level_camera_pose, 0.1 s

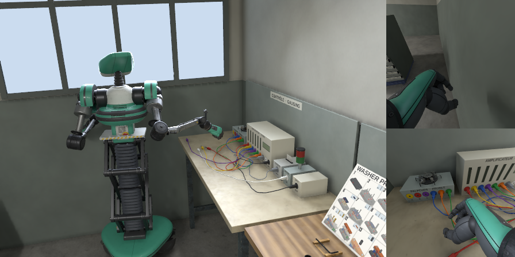R 141 752 2184, 8 80 60, 98 6 -21, 14, tips 15 26 124, 15 68 126, 6 43 74, -10 40 66, -21 39 60. L -874 750 2328, -18 81 56, 95 -2 33, 13, tips 15 -27 125, 15 -66 125, 6 -43 74, -10 -40 66, -22 -39 60. Base. Camera 850, -1 30 95, 100 5 0
R535688796508580560598506479014t500500500i500500500m500500500r500500500l500500500 L282688832482581556595498533013t500500500i500500500m500500500r500500500l500500500 B500500500

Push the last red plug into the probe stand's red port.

R534689795499580561600504496014t500500501i500499499 L282687832482581556595498533013
